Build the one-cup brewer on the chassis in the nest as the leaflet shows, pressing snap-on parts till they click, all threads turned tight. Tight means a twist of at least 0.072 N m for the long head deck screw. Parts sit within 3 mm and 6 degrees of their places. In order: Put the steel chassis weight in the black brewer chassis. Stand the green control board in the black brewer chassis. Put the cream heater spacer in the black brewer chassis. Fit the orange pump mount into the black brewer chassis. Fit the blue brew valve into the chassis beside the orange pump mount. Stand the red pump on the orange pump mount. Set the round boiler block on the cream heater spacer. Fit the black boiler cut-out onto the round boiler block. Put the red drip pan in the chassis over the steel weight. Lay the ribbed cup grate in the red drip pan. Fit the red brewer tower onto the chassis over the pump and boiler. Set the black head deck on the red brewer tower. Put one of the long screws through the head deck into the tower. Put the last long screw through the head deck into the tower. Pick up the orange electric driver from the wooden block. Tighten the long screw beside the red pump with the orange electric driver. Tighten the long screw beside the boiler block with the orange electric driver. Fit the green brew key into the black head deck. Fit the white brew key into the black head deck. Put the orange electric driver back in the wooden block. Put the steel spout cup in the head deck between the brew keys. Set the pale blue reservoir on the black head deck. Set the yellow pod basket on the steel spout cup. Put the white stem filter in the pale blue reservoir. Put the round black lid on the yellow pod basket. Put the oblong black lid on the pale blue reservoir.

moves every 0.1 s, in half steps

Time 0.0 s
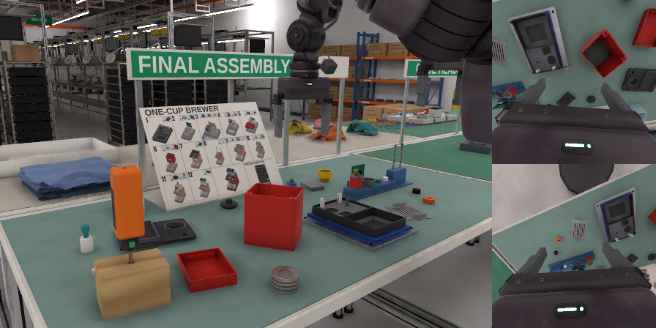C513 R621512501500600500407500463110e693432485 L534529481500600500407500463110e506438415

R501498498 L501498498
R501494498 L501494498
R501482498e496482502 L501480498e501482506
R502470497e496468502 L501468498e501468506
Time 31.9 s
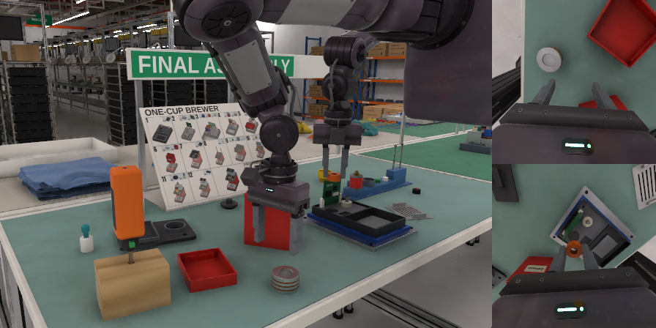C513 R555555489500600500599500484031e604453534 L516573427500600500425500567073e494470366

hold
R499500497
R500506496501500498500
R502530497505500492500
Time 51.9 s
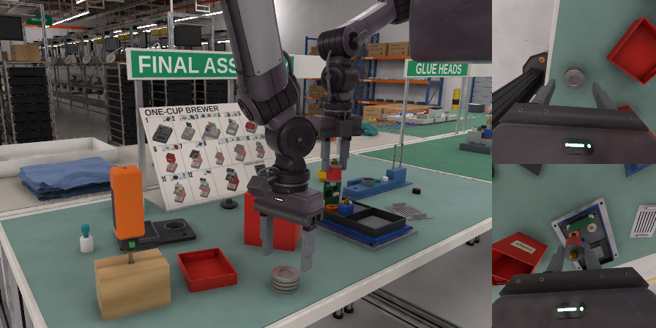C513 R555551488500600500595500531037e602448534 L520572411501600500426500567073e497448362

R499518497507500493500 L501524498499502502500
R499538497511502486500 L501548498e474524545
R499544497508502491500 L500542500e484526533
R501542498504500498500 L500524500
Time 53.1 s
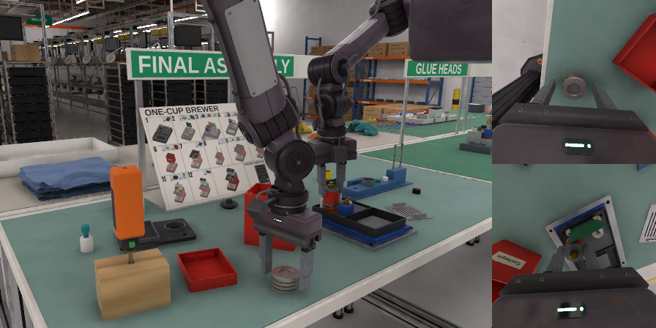C513 R554565487505600504595494530037e596456527 L519581411500600500427500568073e493453369

hold
R501500498497500505500
hold
hold
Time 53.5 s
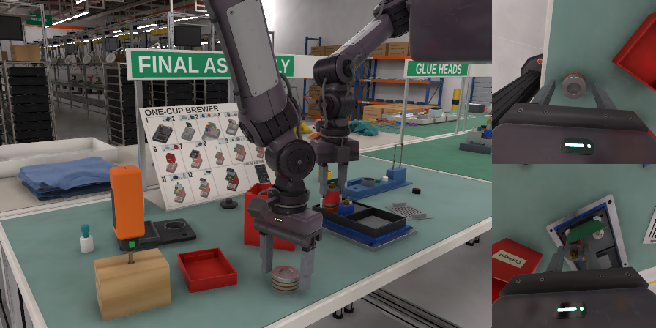C513 R555566488501600501595499530037e599457530 L519581411500600500427500568073e493452369

hold
R503506499
R504514500
R503512502
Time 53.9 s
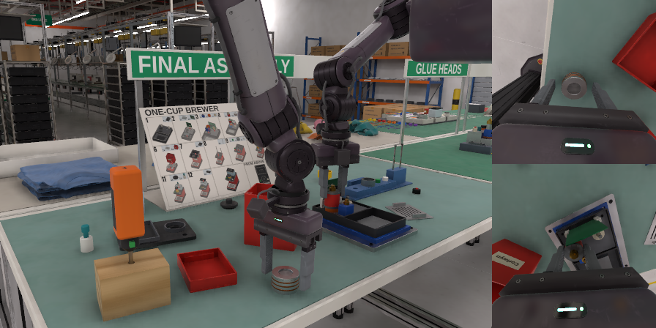C513 R555567488500600501595499530037e600458530 L519581411500600500427500568073e493453369

R502502501
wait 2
R502500501
R502500501499500502511 L502498501500500500464
hold
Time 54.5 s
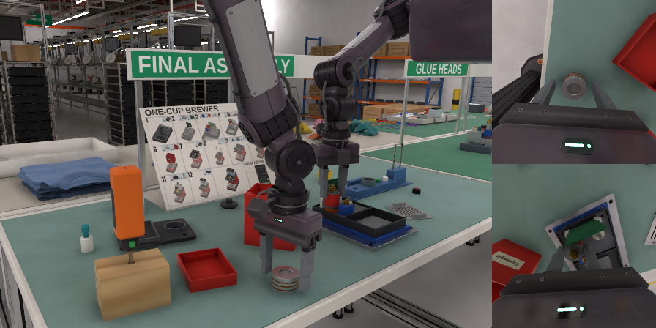C513 R555567488500600500595500530037e600458531 L519581411500600500427500568073e493453369

L503498499
hold
hold
R503498499
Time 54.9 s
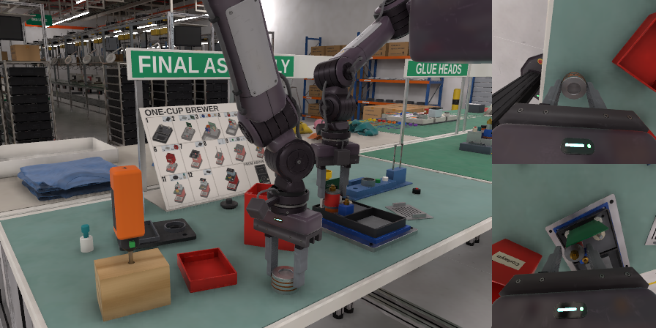C513 R555568488500600500595500530048e600458531 L519581411500600500427500568047e493452369

R503494499 L503496499
R504478500 L505476503
R504460500 L510454514500504500500
R504444500 L525434539500514500500e507492485
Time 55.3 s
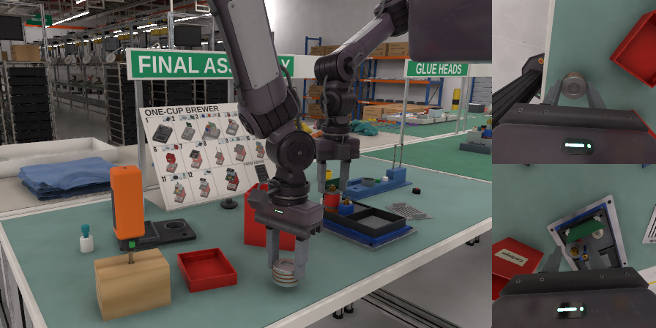C513 R555563488500600500595500530048e601455532 L520576412500600500427500569047e494450366

R508436503500502500493 L540418565500524500500
R526452519500510500500e524466522 L545414575499526502500
R551476539500518500500 L544416580499526502500
R576490559500526500500 L549418580500528500500
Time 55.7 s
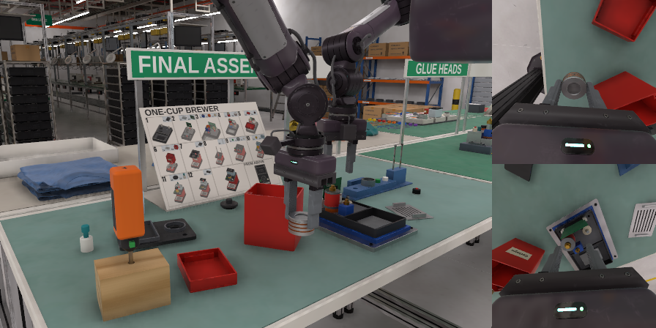C513 R560553492499600500597500523048e607448538 L529558428500600500442500581047e490453374

R595494571500534500500 L550424583500530500500
R600506574500536500500 L554446588499532502500
R598520573500536500500e607498532 L560470597499534502500e484500681
R595526571498536499500e608498520 L561492602498536499500e504476689
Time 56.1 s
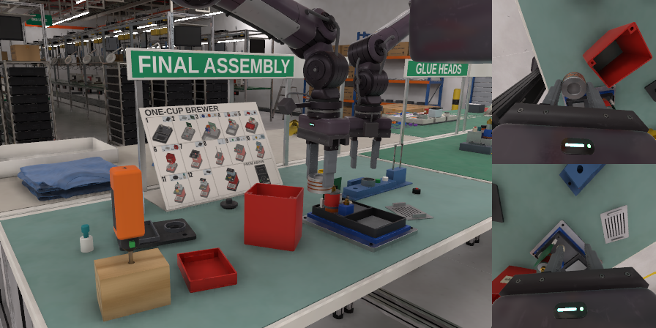C513 R581555509499600500600501496041e632447547 L540546448500600500463500593047e484456406

R596528572500536500500e613502512 L560504604500538500500e527466675
R596530572500534500500e619510502 L561508602500538500500e544482648
R596530569500534500500e622520489 L563508603500538500500e553500623
R596528572501536498500 L563508603501538498500e560508604
